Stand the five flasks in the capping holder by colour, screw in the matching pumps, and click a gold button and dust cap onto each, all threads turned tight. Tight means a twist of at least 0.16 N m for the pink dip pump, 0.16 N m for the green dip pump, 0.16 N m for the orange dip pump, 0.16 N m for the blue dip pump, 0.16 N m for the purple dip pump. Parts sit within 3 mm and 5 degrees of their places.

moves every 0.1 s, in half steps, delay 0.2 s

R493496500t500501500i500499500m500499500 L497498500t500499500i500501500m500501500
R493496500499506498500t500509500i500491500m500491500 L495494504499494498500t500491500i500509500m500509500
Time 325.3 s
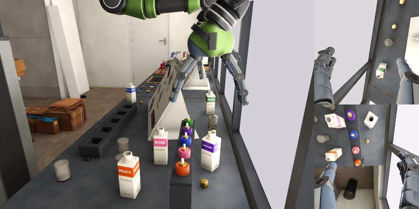C519 R525534359500600500599500484126t500425646i512574647m488574647e460447362 L557532452547588492413548514126t500575645i512426647m488426647e460469468

R494498499499514498500t500512500i500488500m500488500 L491490509496484498500t500488500i500512500m500512500
R496502495499526496500t500511500i500489500m500489500 L488480521494470495500t500489500i500511500m500511500
R499504491498538494500t500510499i500490499m500490499 L485470531491458494500t500489500i500511500m500511500
R501508487499550491500t500511500i500489500m500489500 L484460543486444495500t500489500i500511500m500511500
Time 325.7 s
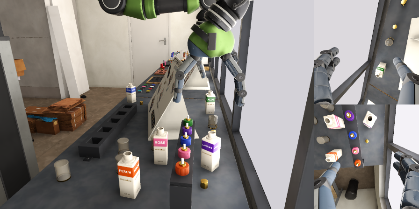C519 R525534358501600499597499475106t500438646i512561647m488561647e460448362 L556530454549587496413549504107t500563646i512439647m488439647e458471468

R501512484497560490500t500511500i500489500m500489500 L483454552482434496500t500489500i500511500m500511500
R502514482496566488500t500512500i500488500m500488500 L484450561479428495500t500489500i500511500m500511500
R500516480495570486500t500511500i500489500m500489500 L486452562478426496500t500489500i500511500m500511500
R496516481495570486500t500511500i500489500m500489500 L485452565476426500500t500489500i500511500m500511500
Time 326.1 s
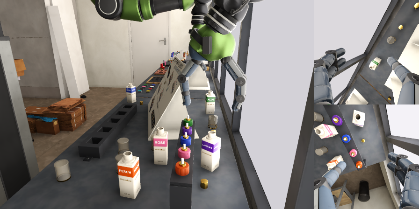C519 R526537355506600496582493444079t500451646i512547647m488547647e455455359 L554523463552585506420550467080t500549646i512452647m488452647e454475472

R489514481494570485500t500504500i500497500m500497500 L485456565474426502500t500499500i500501500m500501500
R480510482495570484500t500516498i500488499m500488499 L484458566474428504500t500490498i500508499m500508499
R471506484494570482500t500503500i500498500m500498500 L480460568472428505500t500496500i500504500m500504500
R463502490495568479500t500515497i500487498m500487498 L476462569471428508500t500496500
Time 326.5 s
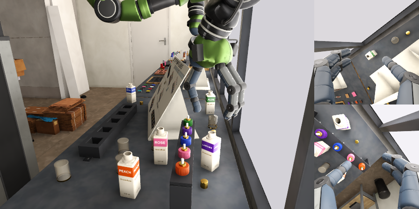C519 R525539352511599489552484416056t500464645i512537647m488537647e445467358 L552516474546588514442542430062t500540645i512460647m488460647e451477477

R454496494494568477500t500496500i500501500m500501500 L473466572471428511500t500488498i500510499m500510499
R446492500495564476500 L467470573471428514500t500499500i500501500m500501500
R436488504497556475500 L461472573471428514500t500502500
R424484508501538474500 L455474574470430517500
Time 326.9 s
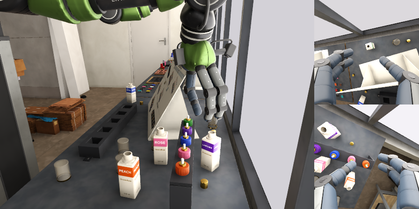C519 R519539351517597481518478404053t500465645i512534646m488534646e427481360 L548511484535592516471527408048t500532644i512467646m488467646e450478483

R411478510507518473500 L448476575471430518500
R409478511512496476500 L440478578474430522500
R417480511515478484500 L431480579475430523500
R438486510516470491500 L428484574478434524500
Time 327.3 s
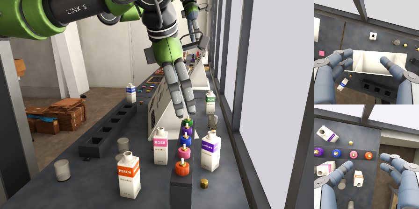C519 R506536353528594480500480402058t500462645i512536646m488536646e406490363 L540507497519597511509509401057t500538645i512464647m488464647e447479490

R460492506514472495500 L429486569479442522500
R478496504510480497500 L441490555484454519500
L453492541488466514500
L469496525494478509500
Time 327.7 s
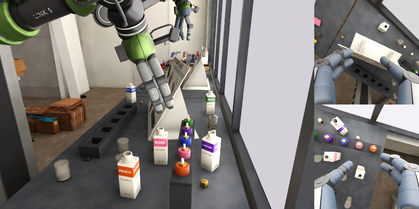C519 R498534354534594493514487402058t500462645i512536646m488536646e399492364 L528505509504600503542501409057t500538645i512464647m488464647e443480495

R497500500501498502500
hold
L496496498500498500500
hold
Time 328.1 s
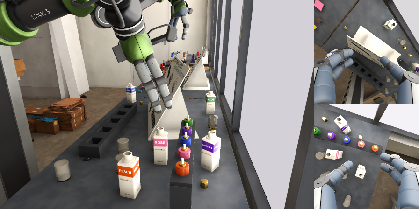C519 R498534355534594495517488402058t500462645i512536646m488536646e399492363 L524504512500600500551500414057t500538645i512464647m488464647e441481496

hold
L497498500
hold
R496498498 L496498501
R495498496
L496496501
hold
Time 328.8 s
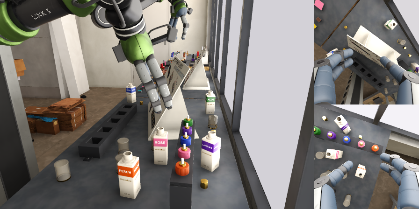C519 R497534354534594495517488402058t500462645i512536646m488536646e399492363 L524504512500600500551500414057t500538645i512464647m488464647e441481496

hold
hold
B501501500
B507508499
B517519497
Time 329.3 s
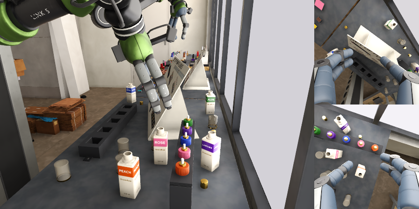C519 R497534354534594495517489402058t500462645i512536646m488536646e399492363 L524504512500600500551500414057t500538645i512464647m488464647e441481497

B527530495
B534538493
B537541493
B536540493
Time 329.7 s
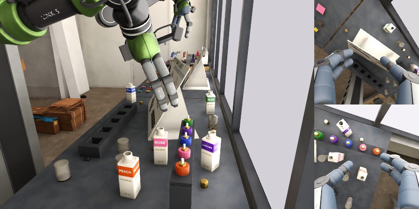C519 R507534361534594495515489402058t500462645i512536646m488536646e410492372 L536503519500600500550500413057t500538645i512464647m488464647e454481505

R494498499 B530534494
B521524496
L482488488 B510511498
hold
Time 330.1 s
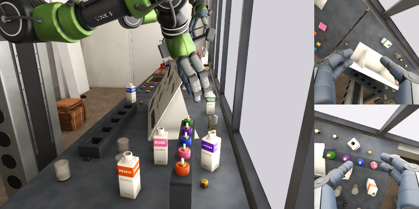C519 R523534372533594493514488402058t500462645i512536646m488536646e423492384 L554505530499600499549500413057t500538645i512464647m488464647e470481516

hold
hold
hold
hold
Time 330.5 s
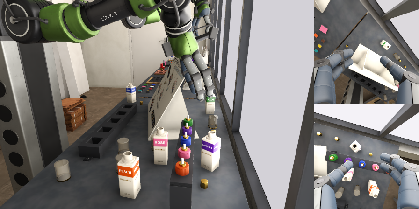C519 R521534371534594494513489402058t500462645i512536646m488536646e424492384 L553503528501600500548500412057t500538645i512464647m488464647e470481516

hold
hold
hold
hold
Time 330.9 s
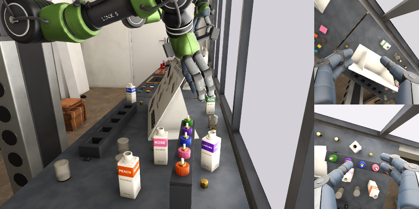C519 R523534373534594494514488402058t500462645i512536646m488536646e424492384 L555505530500600500548500413057t500538645i512464647m488464647e471481516

hold
hold
hold
R477510492501506504500
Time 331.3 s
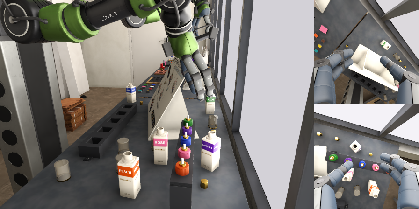C519 R522534372534594494513489402058t500462645i512536646m488536646e424492384 L554504529500600500548500413057t500538645i512464647m488464647e471481516

R447522481503512510500
R408540465507522517500
R383552454509532523500
R364566445513542528500
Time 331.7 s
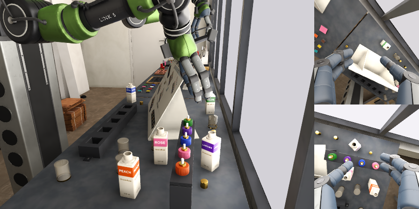C519 R518536370530595493510490401058t500462645i512536646m488536646e420493385 L555504529500600500548500413057t500538645i512464647m488464647e471481516

R359574444512546531500
R363582451514546529500
R376584459513540528500
R406578472509530523500
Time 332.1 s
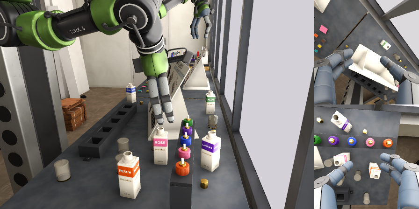C519 R493549361512599496484498401058t500462645i512536646m488536646e408494389 L554504529500600500548500413057t500538645i512464647m488464647e471481516

R437564481506520515500
R467542492
R485520496501506504500
hold
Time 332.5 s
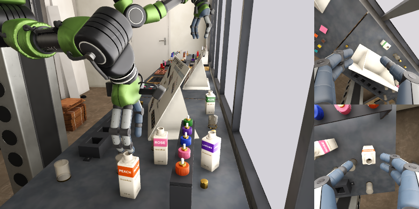C519 R480560357501600500471500404058t500462645i512536646m488536646e405494391 L554504529500600500548500413057t500538645i512464647m488464647e471481516

R497500500
hold
hold
R497518500
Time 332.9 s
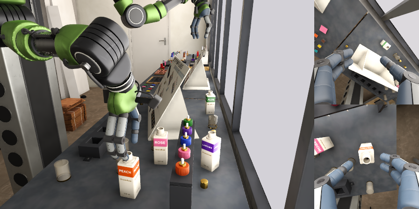C519 R479562357500600500469500405058t500462645i512536646m488536646e405494391 L554504529500600500548500413057t500538645i512464647m488464647e471481516

R496536501
R496554501500498500500
R497562500t500504500i500496500m500496500
R497560500t500512500i500488500m500488500
R497550500i500488500m500488500
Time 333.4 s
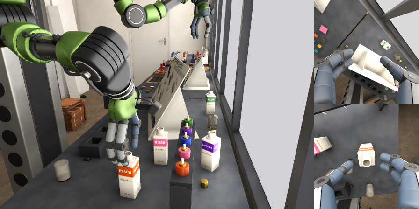C519 R479568357500600500470500405058t500462645i512536646m488536646e406494390 L554504529500600500548500413057t500538645i512464647m488464647e471481516

R499530498t500501500i500499500m500499500
R499514498t500505499i500496499m500496499
Rt500511497i500492498m500492498
Rt500519495i500485497m500485497
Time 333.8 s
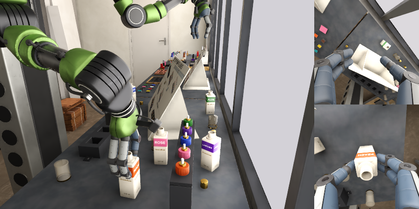C519 R479576357500600500470500405041t500470645i512528647m488528647e407494389 L554504529500600500548500413057t500538645i512464647m488464647e471481516

Rt500516495i500487497m500487497
Ri500487497m500487497
R495486504t500516495
R494460512
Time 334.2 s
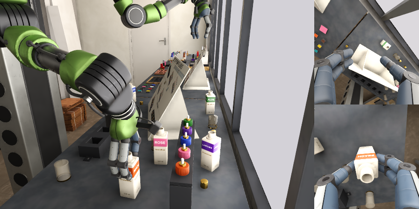C519 R479576357500600500470500405035t500474644i512526646m488526646e407494389 L554504529500600500548500413057t500538645i512464647m488464647e471481516

R487432534499498498500i500486496
R478410568
R466404603499496498500
R460408632
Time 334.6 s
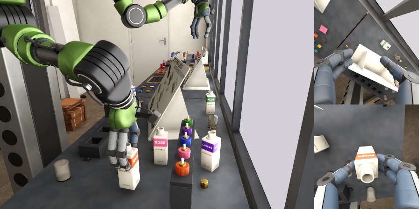C519 R478567362500600499471499404035t500474644i512526646m488526646e402494393 L554504529500600500548500413057t500538645i512464647m488464647e471481516

R457424649500496500500
R457440659500496500500
R457458662503494500500
R456472665503494500500
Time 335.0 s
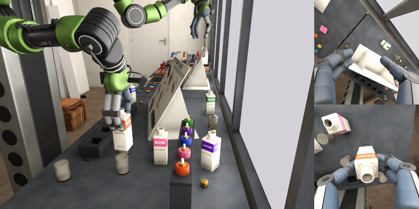C519 R471553385500600498473498404035t500474644i512526646m488526646e385492398 L554504529500600500548500413057t500538645i512464647m488464647e471481516

R456488668504494502500
R452500670
R451512671504494502500
R449522668504494499500
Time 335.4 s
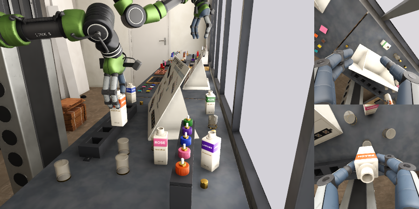C519 R464550413499600498476498403035t500474644i512526646m488526646e375489387 L554504529500600500548500413057t500538645i512464647m488464647e471481516

R449534662504494499500
R450546652503494498500
R455552626
R467554591502496499500
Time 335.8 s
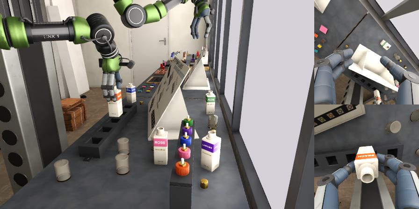C519 R456555440499600498479498402035t500474644i512526646m488526646e383490374 L554504529500600500548500413057t500538645i512464647m488464647e471481516

R479544552
R489526525
hold
hold
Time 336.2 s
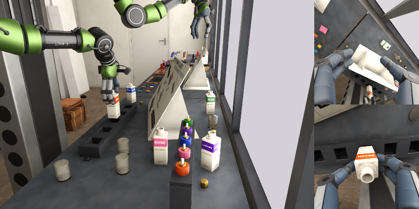C519 R452563453500600498481498402035t500474644i512526646m488526646e390491374 L554504529500600500548500413057t500538645i512464647m488464647e471481516

hold
R500500500502500499500
hold
R499510498
R496530498498498501500
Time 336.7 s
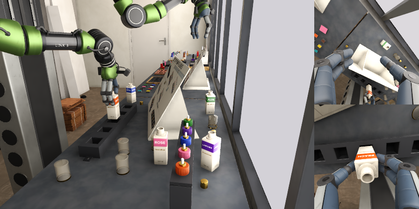C519 R452563453500600499481499402035t500474644i512526646m488526646e390491374 L554504529500600500548500413057t500538645i512464647m488464647e471481516

R496546498
R497556500
R499550498
R499538498
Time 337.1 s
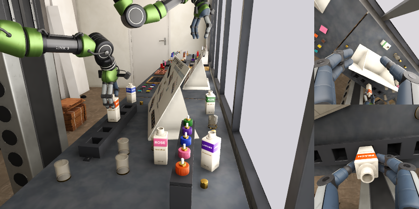C519 R452570453499600498482498402035t500474644i512526646m488526646e391492376 L554504529500600500548500413057t500538645i512464647m488464647e471481516

R499522498
hold
hold
Rt500515496m500486496
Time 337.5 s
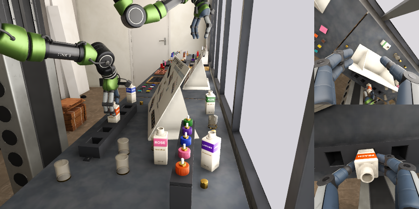C519 R452575453499600498482498402035t500474644i512526646m488526646e392492377 L554504529500600500548500413057t500538645i512464647m488464647e471481516

hold
hold
R499498498
hold
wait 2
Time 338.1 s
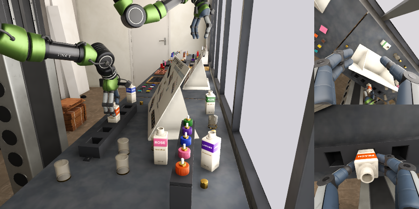C519 R452575453499600498482498402035t500474644i512526646m488526646e392492377 L554504529500600500548500413057t500538645i512464647m488464647e471481516

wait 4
Rt500511497i500490497m500490497
R497500500t500503499i500497499m500497499
R498502501t500499500i500501500m500501500
Rt500498500i500502500m500502500
Rt500497500i500503500m500503500
Rt500495500i500504500m500505500
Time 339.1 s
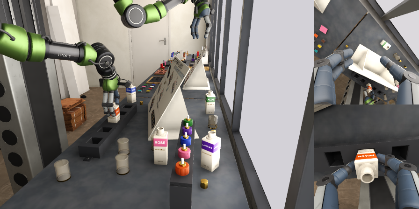C519 R452575453499600498482498402039t500472645i512528646m488528646e392492377 L554504529500600500548500413057t500538645i512464647m488464647e471481516

Rt500494500i500506500m500506500
Rt500495501i500504500
hold
Rm500501500
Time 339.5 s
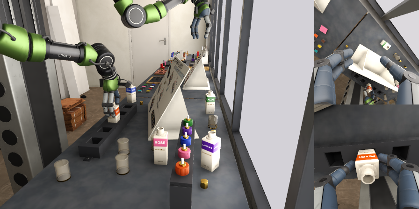C519 R452575453500600498482498402051t500466645i512533646m488534646e393492377 L554504529500600500548500413057t500538645i512464647m488464647e471481516

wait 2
R499492498
R500470497502500499500
R507442493504500499500t500497500i500504500m500503500
R525414484509500499500
R549402469509500499500
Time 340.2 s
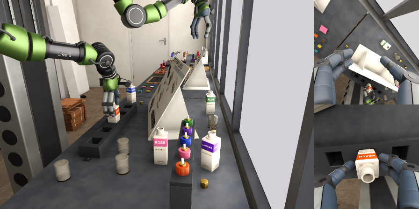C519 R452572453500600499482499402052t500465646i512533646m488534646e391492376 L554504529500600500548500413057t500538645i512464647m488464647e471481516

R578414441508498497500
R596436411
R601460383502496499500
R598476365497496500500
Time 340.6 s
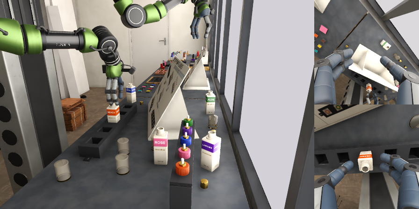C519 R462558447501600504482504402057t500462645i512537646m488536646e388492379 L554504529500600500548500413057t500538645i512464647m488464647e471481516

R589486354496494501500
R583494349493494500500
R580502348493494500500
R582510350493496500500
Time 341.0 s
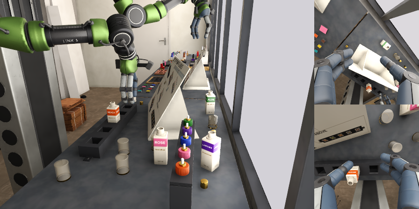C519 R478553425501600504485504401058t500462645i512537646m488537646e391493388 L554504529500600500548500413057t500538645i512464647m488464647e471481516

R583522361493496500500
R578532379496496501500
R562540411
R542540442
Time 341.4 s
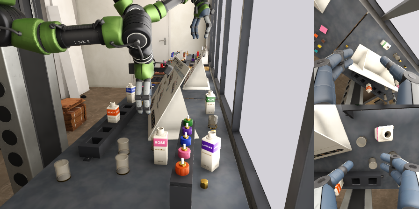C519 R494556398500600501488501401058t500462645i512537646m488537646e405494390 L554504529500600500548500413057t500538645i512464647m488464647e471481516

R523528471
R509514489
hold
hold
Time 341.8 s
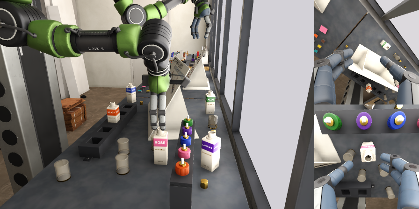C519 R499561391500600501489501401058t500462645i512537646m488537646e413494389 L554504529500600500548500413057t500538645i512464647m488464647e471481516

hold
R499502498
R498518497
R495536496
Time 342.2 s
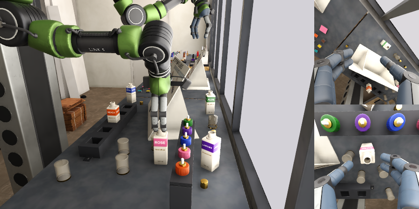C519 R499562391500600500488500401058t500462645i512537646m488537646e413494389 L554504529500600500548500413057t500538645i512464647m488464647e471481516

R495554496
R496562498t500504500i500496500m500496500
R496558498t500512500i500488500m500488500
R496550498t500512500
